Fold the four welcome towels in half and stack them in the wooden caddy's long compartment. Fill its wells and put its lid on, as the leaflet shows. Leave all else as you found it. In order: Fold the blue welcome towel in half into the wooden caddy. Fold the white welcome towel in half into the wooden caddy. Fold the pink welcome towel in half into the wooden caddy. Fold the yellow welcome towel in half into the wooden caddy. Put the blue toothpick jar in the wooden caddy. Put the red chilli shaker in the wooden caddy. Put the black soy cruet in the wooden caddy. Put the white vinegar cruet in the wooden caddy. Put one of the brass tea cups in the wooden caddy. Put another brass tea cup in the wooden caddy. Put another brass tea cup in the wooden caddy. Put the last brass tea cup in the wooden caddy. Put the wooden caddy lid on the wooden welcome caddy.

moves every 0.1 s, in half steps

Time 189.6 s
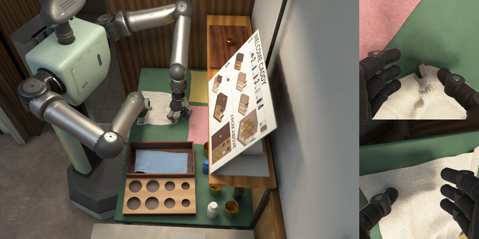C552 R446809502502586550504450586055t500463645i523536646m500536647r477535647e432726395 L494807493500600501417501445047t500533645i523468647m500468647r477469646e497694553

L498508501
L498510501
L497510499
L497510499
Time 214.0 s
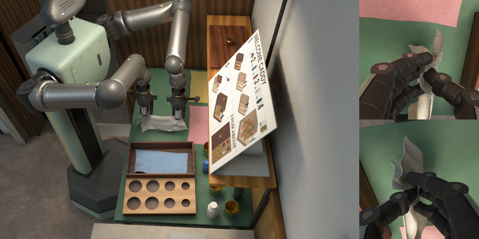C552 R454786482500600500506500600000t500489643i523494642m500507648r477498644e438684416 L494786479500600501494501400000t500515643i523506643m500497648r477505643e495686546

R501494468500488500500 L501494485500488500500
R499496470500490500500 L501496485499490498500
R498498471 L500498483t500488495
R497498469 L499498479500498500500
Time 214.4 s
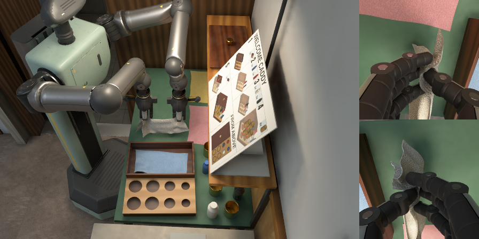C552 R455785475499600501499499600000t500489643i523494642m500507648r477498644e435683410 L495785476501600501501501400000t500514643i523506643m500497648r477505643e495686543

R497498469 L498498477
R499498470 L497500475
R498500471 L496500472
R498500471 L498498471
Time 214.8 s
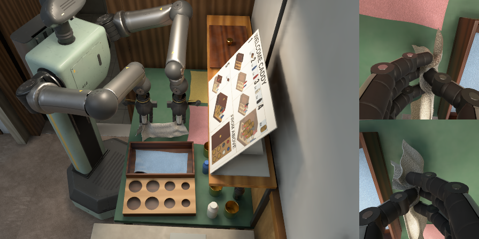C552 R455785468499600500500500600000t500489643i523494642m500507648r477498644e432683405 L495786470500600501501501400000t500514643i523506643m500497648r477505643e495686538

R498500471 L497500469
R498502471 L496502467
R496502472 L496502467
R497502475e487494482 L497502469
